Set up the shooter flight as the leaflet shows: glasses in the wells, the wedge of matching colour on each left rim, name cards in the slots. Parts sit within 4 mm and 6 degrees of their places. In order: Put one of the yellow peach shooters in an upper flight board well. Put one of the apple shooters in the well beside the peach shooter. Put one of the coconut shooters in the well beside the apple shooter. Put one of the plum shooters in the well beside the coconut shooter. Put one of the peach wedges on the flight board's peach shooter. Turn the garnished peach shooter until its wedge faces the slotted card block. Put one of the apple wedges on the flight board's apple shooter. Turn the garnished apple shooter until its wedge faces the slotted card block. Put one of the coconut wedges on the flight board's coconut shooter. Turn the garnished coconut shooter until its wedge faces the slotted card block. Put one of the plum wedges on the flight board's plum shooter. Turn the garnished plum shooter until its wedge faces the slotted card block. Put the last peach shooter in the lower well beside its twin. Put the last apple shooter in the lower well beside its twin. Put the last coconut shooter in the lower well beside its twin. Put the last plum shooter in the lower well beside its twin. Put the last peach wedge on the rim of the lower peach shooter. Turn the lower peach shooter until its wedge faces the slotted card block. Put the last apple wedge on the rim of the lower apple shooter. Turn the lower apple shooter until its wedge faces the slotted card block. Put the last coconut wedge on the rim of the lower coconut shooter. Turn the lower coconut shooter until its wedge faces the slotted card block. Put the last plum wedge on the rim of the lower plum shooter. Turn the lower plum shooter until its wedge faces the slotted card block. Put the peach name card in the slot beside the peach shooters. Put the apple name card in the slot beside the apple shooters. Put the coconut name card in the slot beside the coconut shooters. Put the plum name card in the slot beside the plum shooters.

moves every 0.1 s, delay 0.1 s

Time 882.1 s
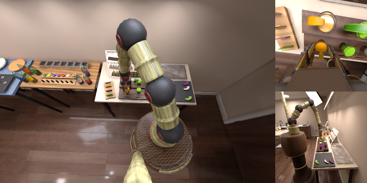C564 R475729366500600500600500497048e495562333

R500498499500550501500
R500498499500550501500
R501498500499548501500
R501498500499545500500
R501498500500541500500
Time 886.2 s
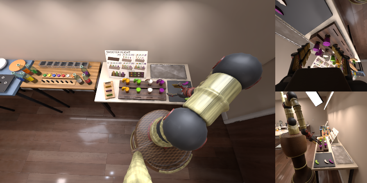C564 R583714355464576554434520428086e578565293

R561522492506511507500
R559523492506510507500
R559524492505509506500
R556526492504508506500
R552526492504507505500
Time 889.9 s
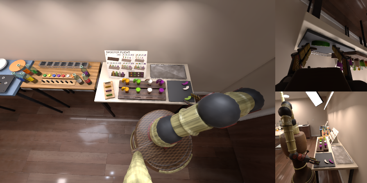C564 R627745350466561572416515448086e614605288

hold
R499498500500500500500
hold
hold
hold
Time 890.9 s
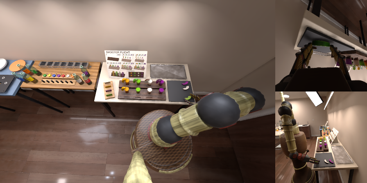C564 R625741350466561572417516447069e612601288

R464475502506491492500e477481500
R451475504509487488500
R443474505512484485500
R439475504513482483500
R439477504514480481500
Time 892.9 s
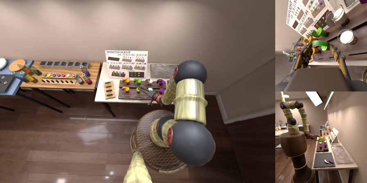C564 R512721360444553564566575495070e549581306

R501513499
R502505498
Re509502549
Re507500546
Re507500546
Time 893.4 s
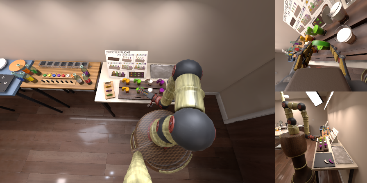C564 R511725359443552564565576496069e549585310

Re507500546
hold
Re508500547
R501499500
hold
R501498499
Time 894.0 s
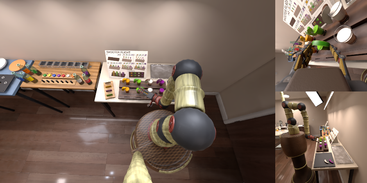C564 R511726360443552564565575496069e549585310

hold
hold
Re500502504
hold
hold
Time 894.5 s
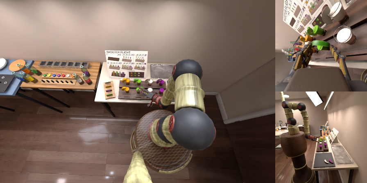C564 R512726359443552564565576496069e550586311

hold
hold
R500499499
R499501499501500499500e498504506
R499503499e499504510
R499504499
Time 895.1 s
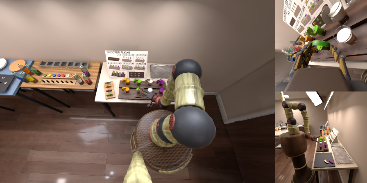C564 R511727359444552564566575497069e550587313

R499503500
R499502499
R499501499
R499501499
hold
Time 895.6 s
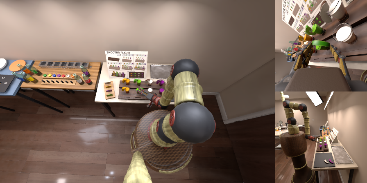C564 R510729359444552564566575497069e549589314

R499500499
R499501499
R499502499
R499502499
R499502499
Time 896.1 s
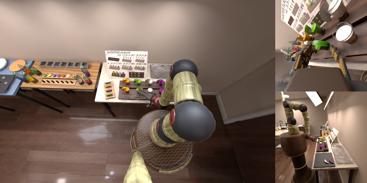C564 R510731360444552564566575497069e549590314

R500502499
R501501499
R500498499
hold
hold
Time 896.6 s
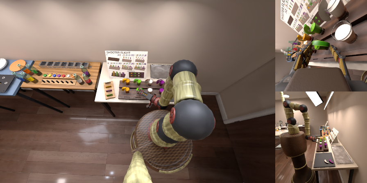C564 R510731360444552564566575497069e548591315

hold
hold
hold
R500499499501500502500e503504508
R500499499501500504500e507509512
R500499499501500505500e508510512
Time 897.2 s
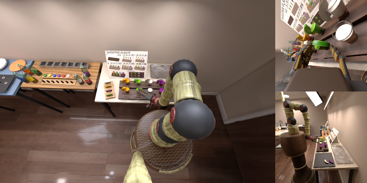C564 R510731360443551564565576497069e550593317

R501499500501500504512
R501499499501500502500
hold
hold
hold
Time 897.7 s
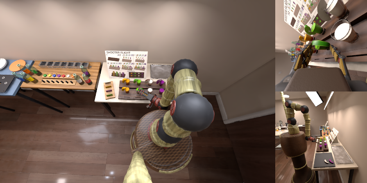C564 R510731359441547565561579498070e552595319

hold
hold
hold
hold
hold
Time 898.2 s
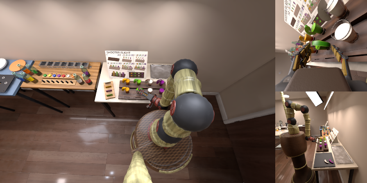C564 R510731360441547565561579498082e552595319

hold
hold
hold
R499498499
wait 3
R506494493500499500500
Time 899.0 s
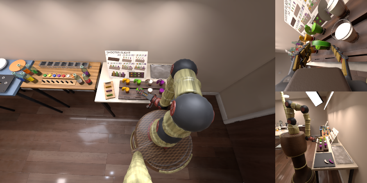C564 R509731360441547565561579498082e552594319

R510487488500497498500
R509479490500490492500
R504473495500482486483
R501469498500475480500
R499468498500470476500
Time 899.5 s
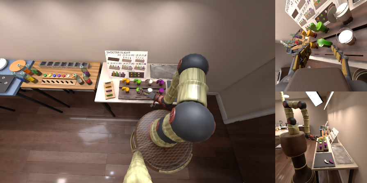C564 R512720356437559550574566515082e553575312

R498469500500468474500
R497471502500468474500
R494474506499468474500
R492479511499468475500
R489491515500469476500
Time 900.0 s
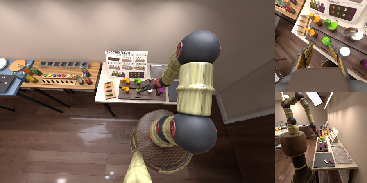C564 R510706358454587516574528561065e540550308

R487502516500471477500
R488509514500475480500
R491512510500480484500
R493514507501482486500
R494515505501483487500
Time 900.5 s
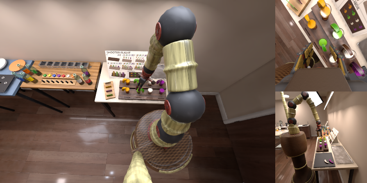C564 R505712364484599501546506589065e525547322

R496518504500484487500
R497521503500486488500
R498516503501491493500
R500508500
R503502498
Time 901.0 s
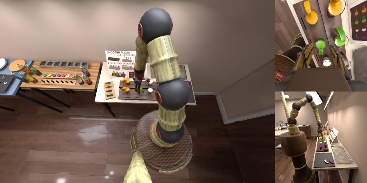C564 R504721365501600500527500596065e516553331

hold
hold
hold
hold
hold
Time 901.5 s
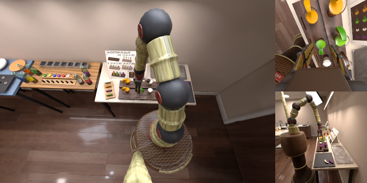C564 R504721366500600500527500596065e515554332

hold
hold
R502506499
R502513499
R502516499
R501514500
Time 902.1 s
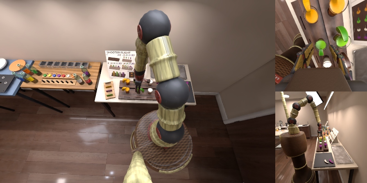C564 R504726366500600500527500596065e514557335

R501509500
R501505498
hold
hold
hold
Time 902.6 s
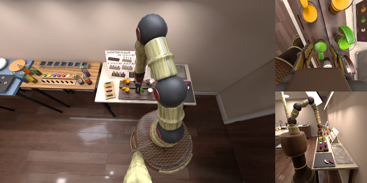C564 R504730365500600500527500596065e513560337

R501499500500500500477
hold
hold
R501499499
hold
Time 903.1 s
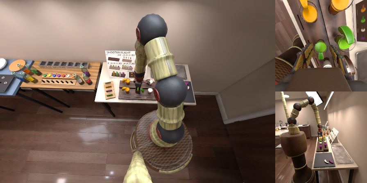C564 R504730366500600500528500596064e513560337

hold
hold
hold
hold
hold
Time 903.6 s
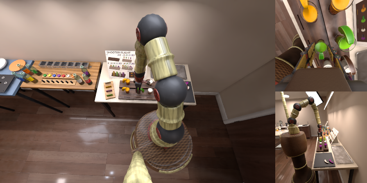C564 R504730366500600500527500596048e513560337

R501499499500500501490
hold
hold
hold
hold
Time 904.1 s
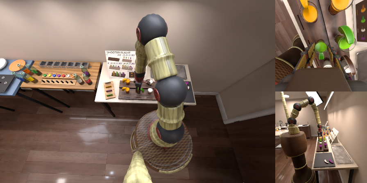C564 R504730366500600500527500596048e514560337

hold
R501498499500509500500
R501498499500519500500
R501498499500529500500
R500498498500538500500
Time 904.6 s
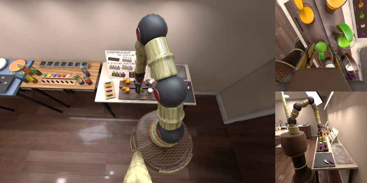C564 R504730365500600500546500589048e513560337

R500498498500544500500
R500498499500548501500
R500498499500550501500
R500498499500550501500
R500498499500550501500
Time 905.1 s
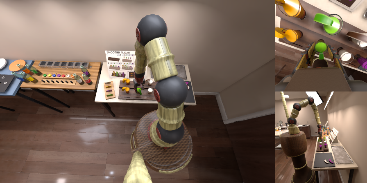C564 R503730365500600500598500522048e513560336

R500498500500551501500
R499498500500551500500
R499498500499550500500
R500498500500547501500
R501498500500545501500
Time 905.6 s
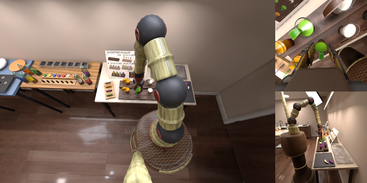C564 R503730365500600500574500433048e513560336

R501498500500541500500
R501498500500536500500
R500499500501530500500
R501499499501525500500
R501499500501520500500
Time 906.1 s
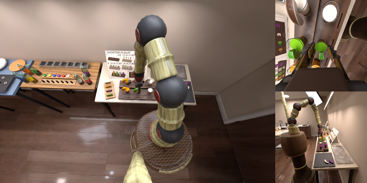C564 R502730366500600500515500401048e513561336

R501499500500515501512
R501499500500508501500
hold
hold
hold
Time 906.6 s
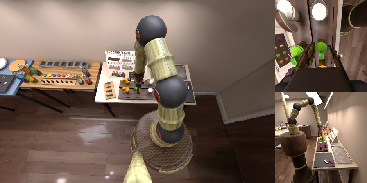C564 R502730366500600500496500400055e513561336

hold
hold
hold
R501483499
R502466499501501501526
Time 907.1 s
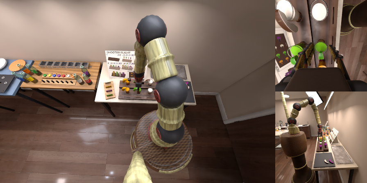C564 R503728365500600500496500400060e514559334

R505450500503503503500
R512441500504505505500
R524440502504507507500
R536447503505508508500
R549460505505508508500
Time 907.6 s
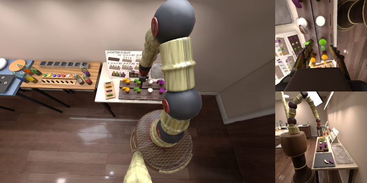C564 R512699367490599509486507401074e529538313

R558472506505509508500
R563486506506509509500
R565497505507509509500
R566506504507510509500
R565511505507511509500
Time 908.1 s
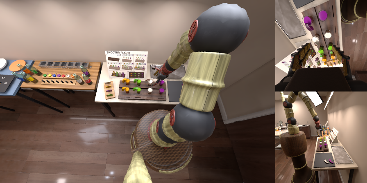C564 R544693370474594523467514407086e549539301

R563515505507511509500e540523507
R562518504508511509500
R561522504508511509500
R561523504508511509500
R559526504508511509500
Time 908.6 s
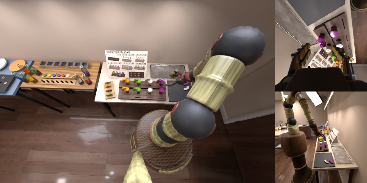C564 R577703374463583542447518417086e573553305

R558527504507510509500
R557529504507510509500
R557530504507510508500
R555532504507509507500
R553533504506509507500
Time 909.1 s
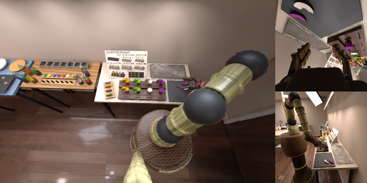C564 R608719377458569559430517430086e600578308

R550534503505508506500
R544533502504507505500
R529529501503505503500
R514522501502503501500
R504515500
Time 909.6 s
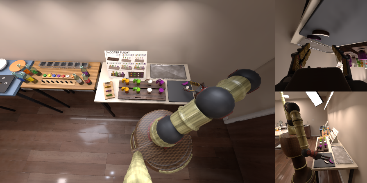C564 R627736378458561567423514438086e615600308

R500509499
R499504499
hold
hold
hold
hold
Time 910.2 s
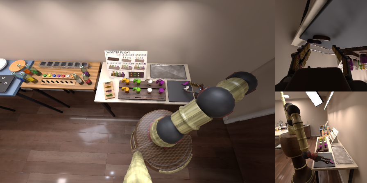C564 R628739378459561567422515439086e616603308

hold
R498498498
hold
R498498498
hold
hold
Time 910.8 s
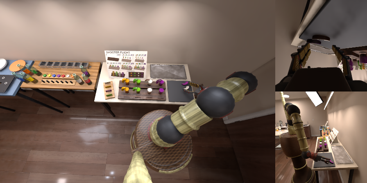C564 R628739378459561567422515439086e616603308

hold
R500498499
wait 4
R499500498500501500500
R500502498500502500500
R500504498
R500504499
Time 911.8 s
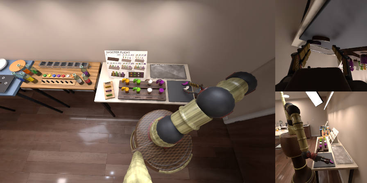C564 R628741378460561568421515440086e616604308

R500503499
R499503499
R499503498500501500500
R499503498
R499503499
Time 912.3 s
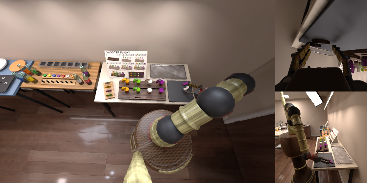C564 R628743378460561568421515441086e616606308

R499504499
R500502499
hold
hold
R499498498501500500482
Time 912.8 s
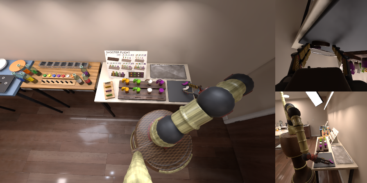C564 R628745378460561568421515441086e617607308

hold
R499499499500500500500
hold
hold
hold
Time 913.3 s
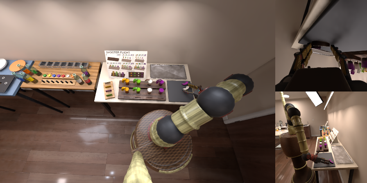C564 R628745378460561568421515441071e617608308

hold
hold
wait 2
R497485498501499498500
R492472497503497496500
R477463494506492491500
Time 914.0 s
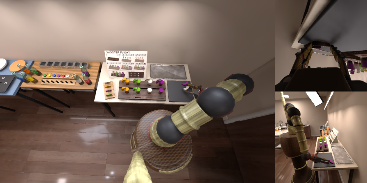C564 R627741378461561569422517440070e614602307

R459463489510487486500
R448464487514483481500
R443468486516480478500
R442472486517478476500
R441474485518476475500
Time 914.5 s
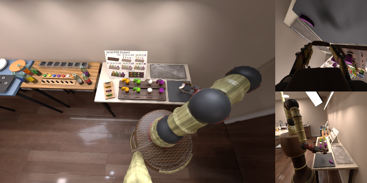C564 R603723372461558571453554430070e597584302

R439476485518475475500
R438479484518475474500
R437482484519476474500
R436485484519476475500
R436490484518477476500
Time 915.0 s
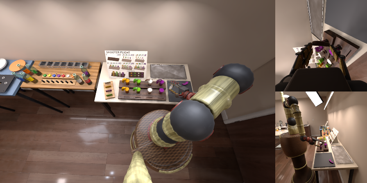C564 R570713364458554573518584448070e575574294

R437496484516478478500
R442507485514481481500
R451517487512485484500
R469526491508489489500
R488531495505494494500
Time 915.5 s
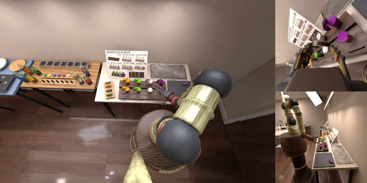C564 R541716358453552571561577483070e564579297

R499524499
R501513499501499500500
R501504498
R499500497
Re525498539
